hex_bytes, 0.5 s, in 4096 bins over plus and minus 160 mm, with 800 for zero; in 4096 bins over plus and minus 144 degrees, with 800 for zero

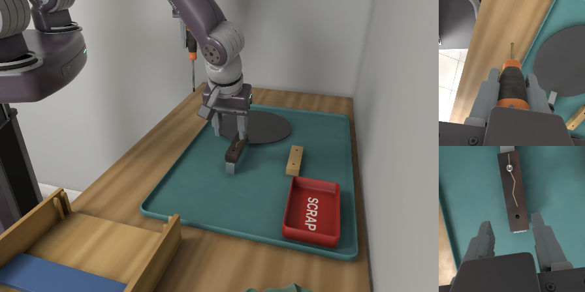R 27 345 686, 9 94 33, 96 0 -28, 46. L -78 216 988, 0 100 0, 100 0 -9, 30. Base. Camera 456, 0 49 87, 100 0 0

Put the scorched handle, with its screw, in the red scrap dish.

8C785BA5780280680D81E804804802800800800C77800800800
